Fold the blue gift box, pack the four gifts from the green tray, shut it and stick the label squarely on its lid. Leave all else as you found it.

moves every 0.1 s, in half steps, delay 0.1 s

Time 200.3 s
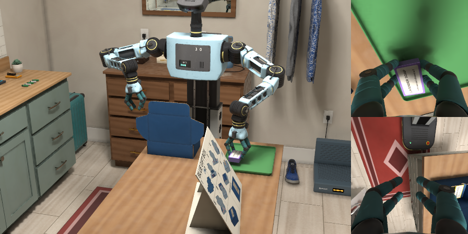C522 R446710823513599496594486467026t518479631i519521631m481521631r481478631e404662894 L570736739500600500581500442038t519526630i519472630m481471631r481534631e622662793

L501486502
hold
hold
hold
hold
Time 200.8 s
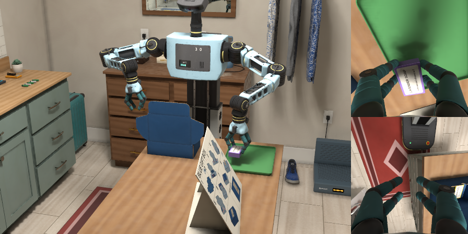C522 R446710823513599496594486467026t518479631i519521631m481521631r481478631e404662894 L570733739500600500581500442038t519526630i519472630m481471631r481534631e622662793

hold
L501502502
L500504500
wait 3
L479452524500486500500
L455410550500472500500
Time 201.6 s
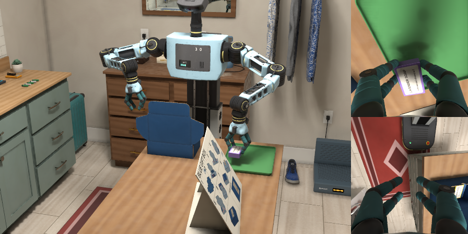C522 R446710823513599496594486467026t518479631i519521631m481521631r481478631e404662894 L570734739500600500581500442038t519526630i519472630m481471631r481534631e622662793

L417402588500450500500
L384430615500440500500e481488483
L350468607500450500500e439506459
L322490584t500488497i500519495r500476494e392516438
L305502559
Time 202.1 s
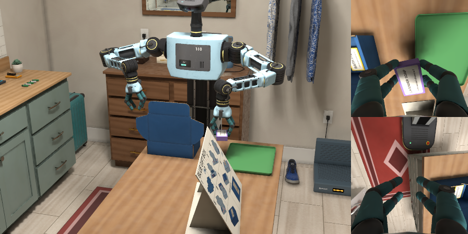C522 R446710824513599495594486467026t518479631i519521631m481521631r481478631e404662894 L550719757501600499596499471038t519526630i519472630m481471631r481534631e620660792

L299508553
L307524558
L325546566
L380576552
L437594530
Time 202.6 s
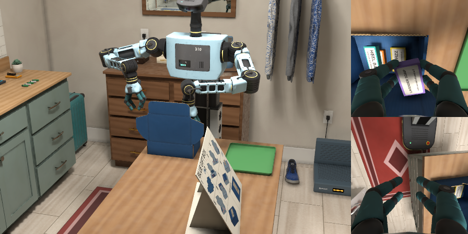C522 R446710823513599496594486467026t518479631i519521631m481521631r481478631e404662894 L511724769502600500596499473038t519526630i519472630m481471631r481534631e588666781

L481588511
L499570503
L504544502
L503526501
hold
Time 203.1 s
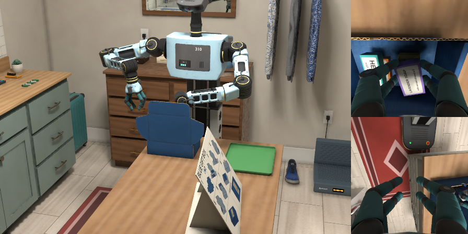C522 R446710823513599496594486467026t518479631i519521631m481521631r481478631e404662894 L505739771501600500596499473038t519526630i519472630m481471631r481535631e580674784

L503506501
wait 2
Lt500494499i500510498m500513497r500487498
Lt500501500i500501500m500501500r500501500
Lt500502500i500498500m500498500r500502500
Lt500504500i500496500m500496500r500504500
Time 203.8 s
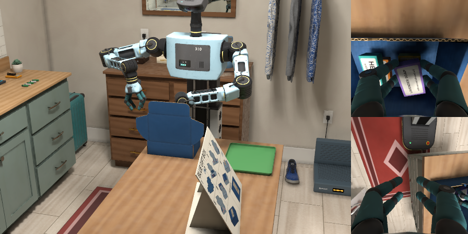C522 R446710824513599495594486467026t518479631i519521631m481521631r481478631e404662894 L505739771500600500596500473040t519527630i519471630m481470631r481537631e580674784

Lt500510500i500491500m500492500r500507500
Lt500510500i500490500m500491500r500507500
Li500491500m500495500r500502500
Li500497500r500497500
Lr500496500
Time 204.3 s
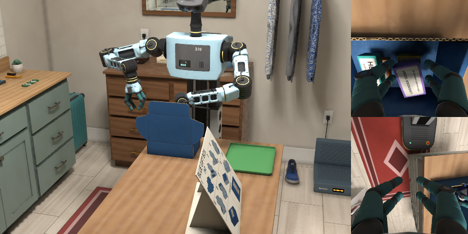C522 R446710823513599495594486467026t518479631i519521631m481521631r481478631e404662894 L505740771500600500596500473061t519538630i519461630m481461631r481543631e580674784

hold
L503500501
L503496501
R488506507 L511468498e510476489
R461516516 L526422489
R449518521 L560396488501500502500
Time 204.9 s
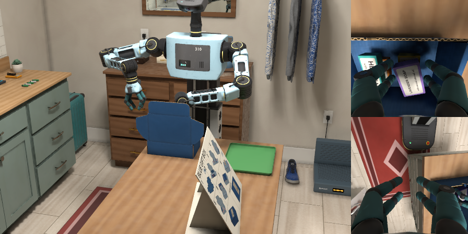C522 R445711824513599495594486467026t518479631i519521631m481521631r481478631e403660896 L506737771500600500596500473062t519539630i519461631m481461631r481539631e582672783

R463514515 L603400490502502503500
L642424504503504505500
R499502503 L667448522505504509500
L677462540506506510500
L680468549506506510500
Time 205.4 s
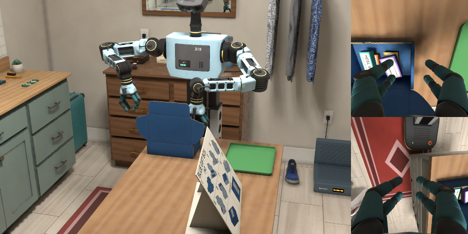C522 R439713826513599495594486468026t518479631i519521631m481521631r481478631e403654899 L530719771496600501596504471062t519539630i519461631m481461631r481539631e611664787

L680470554506508510500
L679470555506506510500
L648476545505506509500
L592486529
L540496513
